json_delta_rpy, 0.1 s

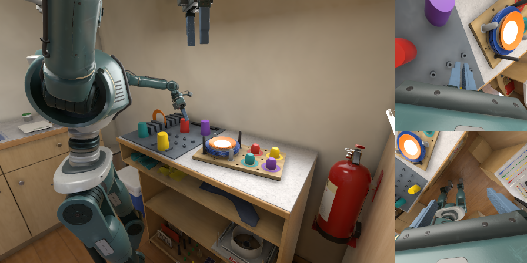R 360 -209 1374, 0 0 -100, 0 -100 0, 110. L 449 340 979, 27 -37 -89, -9 -93 36, 7. Base. Camera 200 -749 1341, 26 89 -37, 96 -29 -2

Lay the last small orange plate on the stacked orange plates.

{"left": {"position": {"x": -9.1, "y": 14.0, "z": 2.4}, "rotation": {"roll": 3.0, "pitch": -1.1, "yaw": -2.2}, "grip": 0.08}}
